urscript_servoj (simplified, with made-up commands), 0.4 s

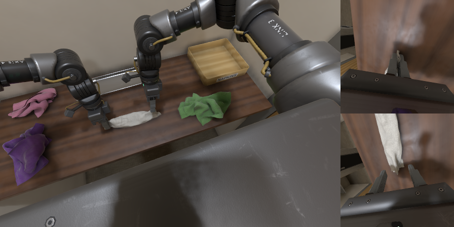R joints 91 12 -110 96 -63 13 87, 450 -55 68, -24 15 -96, 97 -1 -24, 56. L joints 87 17 -114 95 -69 12 77, 439 150 22, -29 0 -96, 96 -1 -29, 5. Torso joints 744. Base. Camera 110 -21 620, 43 -16 -89, -34 -94 0
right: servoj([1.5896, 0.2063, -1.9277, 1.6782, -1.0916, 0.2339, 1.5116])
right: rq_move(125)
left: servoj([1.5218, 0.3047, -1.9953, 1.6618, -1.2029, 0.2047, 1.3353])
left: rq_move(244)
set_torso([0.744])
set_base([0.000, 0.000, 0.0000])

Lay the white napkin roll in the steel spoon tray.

right: servoj([1.6033, 0.2192, -1.9277, 1.9401, -1.0849, -0.1294, 1.6973])
left: servoj([1.5215, 0.3042, -1.9959, 1.6595, -1.2030, 0.2058, 1.3335])
left: rq_move(245)
set_base([0.000, 0.000, -0.0001])
